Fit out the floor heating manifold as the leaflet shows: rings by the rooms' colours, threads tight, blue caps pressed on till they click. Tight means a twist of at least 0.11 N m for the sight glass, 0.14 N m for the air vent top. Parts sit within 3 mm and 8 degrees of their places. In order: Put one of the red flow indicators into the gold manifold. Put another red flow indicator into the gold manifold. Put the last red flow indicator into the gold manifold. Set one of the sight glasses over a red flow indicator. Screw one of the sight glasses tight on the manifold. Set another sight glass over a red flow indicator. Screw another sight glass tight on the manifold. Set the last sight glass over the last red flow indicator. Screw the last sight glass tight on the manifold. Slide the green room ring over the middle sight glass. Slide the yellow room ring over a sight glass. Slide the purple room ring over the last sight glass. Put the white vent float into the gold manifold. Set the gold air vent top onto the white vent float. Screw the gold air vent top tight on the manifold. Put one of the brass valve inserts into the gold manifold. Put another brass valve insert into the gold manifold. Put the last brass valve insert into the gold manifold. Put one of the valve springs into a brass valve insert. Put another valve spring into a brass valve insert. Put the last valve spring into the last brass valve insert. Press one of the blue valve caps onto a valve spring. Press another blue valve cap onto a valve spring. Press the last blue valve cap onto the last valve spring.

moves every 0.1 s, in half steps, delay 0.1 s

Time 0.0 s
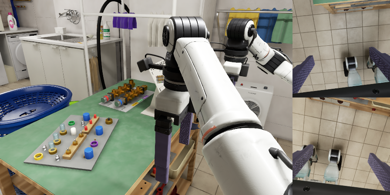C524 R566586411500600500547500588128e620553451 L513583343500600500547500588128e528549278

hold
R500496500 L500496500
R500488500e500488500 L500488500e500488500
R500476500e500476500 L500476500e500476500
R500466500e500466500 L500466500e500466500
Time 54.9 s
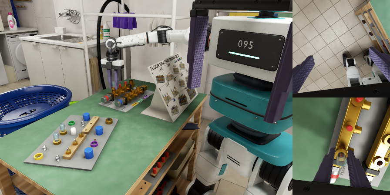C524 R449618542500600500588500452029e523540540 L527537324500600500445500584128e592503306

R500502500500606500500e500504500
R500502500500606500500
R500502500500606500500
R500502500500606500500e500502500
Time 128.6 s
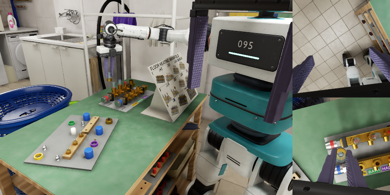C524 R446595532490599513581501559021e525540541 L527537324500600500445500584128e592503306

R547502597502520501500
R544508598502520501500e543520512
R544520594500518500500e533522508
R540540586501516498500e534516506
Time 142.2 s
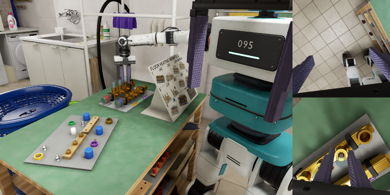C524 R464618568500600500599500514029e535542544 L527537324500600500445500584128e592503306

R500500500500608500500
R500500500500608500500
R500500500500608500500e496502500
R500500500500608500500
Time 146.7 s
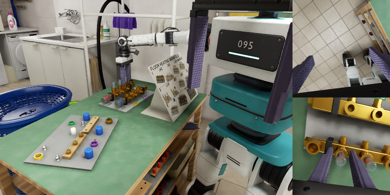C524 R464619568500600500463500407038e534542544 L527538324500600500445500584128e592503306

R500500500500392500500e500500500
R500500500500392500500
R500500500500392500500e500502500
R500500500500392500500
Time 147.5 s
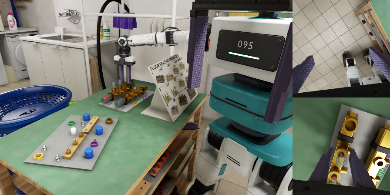C524 R464619568500600500596500472038e535542544 L527537324500600500445500584128e592503306

R500500500500392500500e500500500
R500500500500392500500
R502500501501392498500e498502499
R500500500501392498500
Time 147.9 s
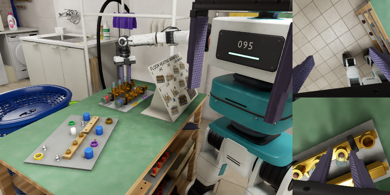C524 R464619568500600500586500552038e535542544 L527537324500600500445500584128e592503306

R500500500498408499500
R500500500500450500500
hold
R500500500500500500500
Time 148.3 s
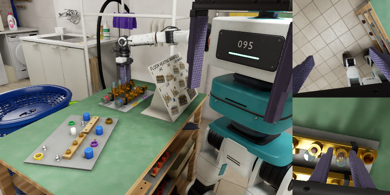C524 R464619568500600500547500588038e535541544 L527537324500600500445500584128e592503306

hold
hold
R500500500500500500462
hold
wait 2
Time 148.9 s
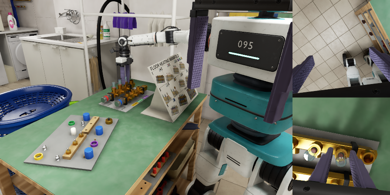C524 R464619568500600500548500588038e535541544 L527537324500600500445500584128e592503306

hold
hold
R500500500500518500500
R500500500500560500500e500504500
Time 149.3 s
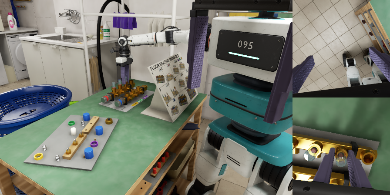C524 R464619568500600500549500587029e534541544 L527537324500600500445500584128e592503306

R500500500500594500500
R500500500500606500500e498508499
R500500500500608500500
R500500500500608500500
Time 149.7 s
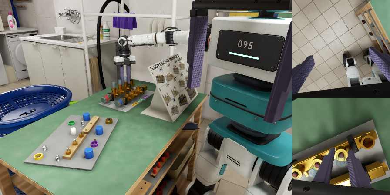C524 R464619568500600500594500535029e535542544 L527537324500600500445500584128e592503306

R500500500500608500500e500504500
R500500500500608500500
R500500500500608500500
R500500500500608500500e500502500
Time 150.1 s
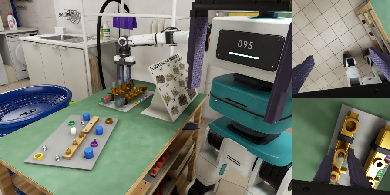C524 R464619568500600500589500454029e535542544 L527537324500600500445500584128e592503306

R500500500500608500500
R500500500500608500500
R500500500500608500500e500504500
R500500500500608500500
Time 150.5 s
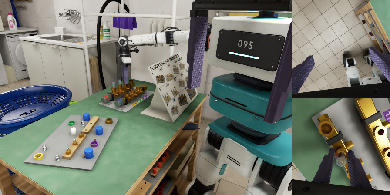C524 R464619568500600500527500404029e535542544 L527537324500600500445500584128e592503306

R500500500500608500500
R500500500501608498500e496502499
R500500500500608500500
R500500500500608500500e500504500
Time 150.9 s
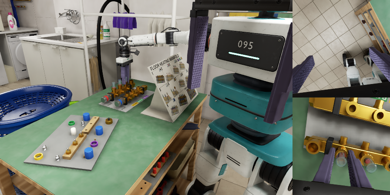C524 R464619568500600500447500415029e535542544 L527537324500600500445500584128e592503306

R500500500500608500500
R500500500500608500500e498506499
R500500500500608500500
R500500500500610500500
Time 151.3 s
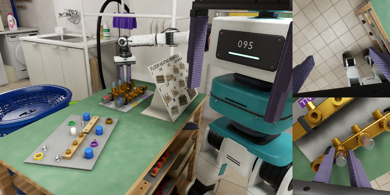C524 R464619568500600500402500482029e535543544 L527537324500600500445500584128e592503306

R500500500500608500500e500504500
R500500500500608500500
R500500500500608500500
R500500500500608500500e500502500
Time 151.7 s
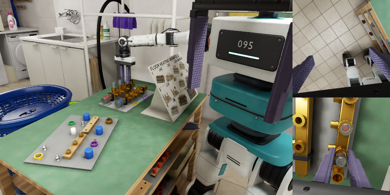C524 R464619568500600500420500560029e535544544 L527537324500600500445500584128e592503306

R500500500500608500500
R500500500500608500500e498506499
R500500500500592500500
R500500500500550500500
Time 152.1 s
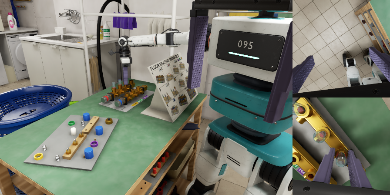C524 R464619568500600500489500599029e535544544 L527537324500600500445500584128e592503306

hold
hold
R500500500500500500515
R500500500500500500509
hold
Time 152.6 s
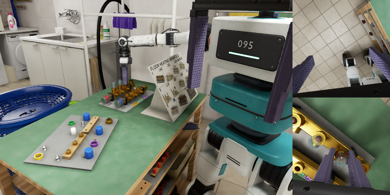C524 R464619568500600500502500600029e535544544 L527537324500600500445500584128e592503306

hold
hold
hold
R500500500500496500500
R500500500500462500500
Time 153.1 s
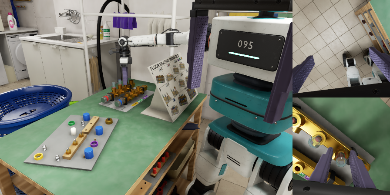C524 R464619568500600500502500600038e535544544 L527537324500600500445500584128e592503306

R500500500500420500500e500500500
R500500500500398500500
R500500500500392500500e500500500
R500500500500392500500
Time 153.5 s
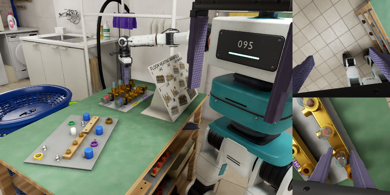C524 R464619568500600500453500588038e535544544 L527537324500600500445500584128e592503306

R500500500500392500500e500498500
R500500500500392500500
R500500500500392500500e496500500
R499500502500392500500
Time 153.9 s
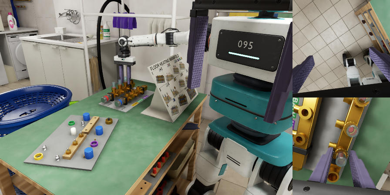C524 R464619568500600500403500525038e535543544 L527537324500600500445500584128e592503306

R500500500500392500500
R500500500500392500500e503504499
R498500499499392502500
R500500500500392500500
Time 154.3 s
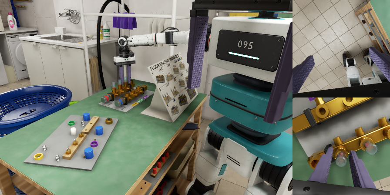C524 R464619568500600500416500445038e534543544 L527537324500600500445500584128e592503306

R502500501500392500500e502498501
R500500500500392500500
R500500500500392500500
R498500499500392500500e500498500
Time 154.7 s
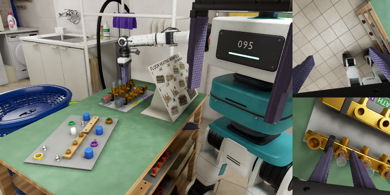C524 R464619568500600500484500401038e535542544 L527537324500600500445500584128e592503306

R500500500500392500500
R500500500498392499500e501504498
R500500500498392499500
R500500500500392500500
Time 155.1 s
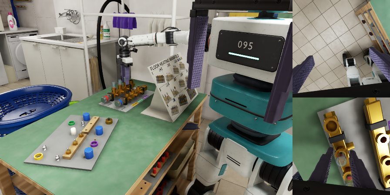C524 R464619568500600500562500421038e535542544 L527537324500600500445500584128e592503306

R500500500500392500500e500498500
R500500500500392500500
R500500500500392500500e500502500
R500500500500392500500
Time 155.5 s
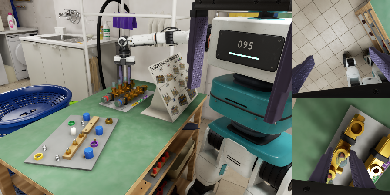C524 R464619568500600500600500492038e535542544 L527537324500600500445500584128e592503306

R502500501500392500500
R500500500500392500500e496502500
R498500499500396500500
R500500500500430500500
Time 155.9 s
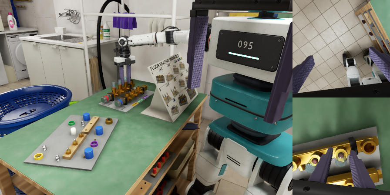C524 R464619568500600500573500568038e535541544 L527537324500600500445500584128e592503306

R502500501500472500500
R500500500
hold
R500500500500500500462
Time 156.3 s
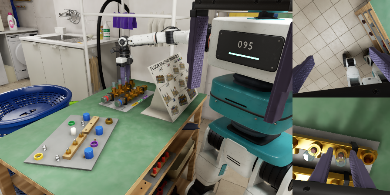C524 R464619568500600500548500588038e535541544 L527537324500600500445500584128e592503306

hold
hold
R500500500
R500500500500504500500
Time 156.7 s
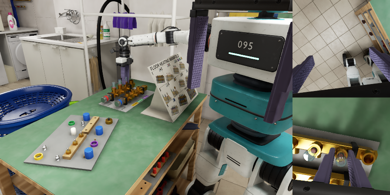C524 R464619568500600500547500588029e535541544 L527537324500600500445500584128e592503306

R500500500500534500500
R500500500500570500500e500502500
R500500500500588500500
R500500500500592500500e498508499
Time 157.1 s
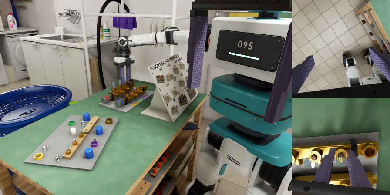C524 R464619568500600500575500566029e535541544 L527537324500600500445500584128e592503306

R500500500500594500500
R500500500500594500500
R500500500500592500500
R500500500500592500500e500506500
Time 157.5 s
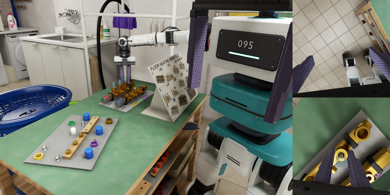C524 R464619568500600500600500500029e535542544 L527537324500600500445500584128e592503306

R500500500500594500500
R500500500500594500500
R500500500500594500500e496500500
R500500500500592500500
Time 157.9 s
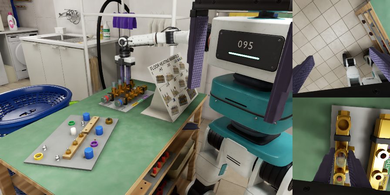C524 R464619568500600500576500435030e535542544 L527537324500600500445500584128e592503306

R500500500500564500500
hold
R502500501500506500500
hold
